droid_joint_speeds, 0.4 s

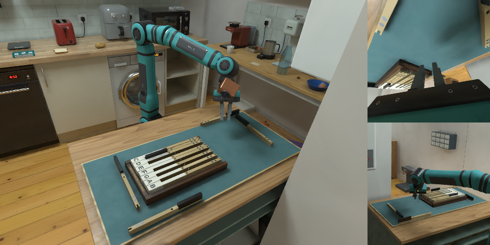R joints -28 -7 107 -28 61 59, 631 198 993, 49 -20 -85, 36 93 -1, 19. Camera 1342 -302 1520, -77 33 -55, 36 93 4

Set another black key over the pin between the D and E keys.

[-0.28, 0.02, 0.00, 0.17, -0.18, -0.43, 0.82]
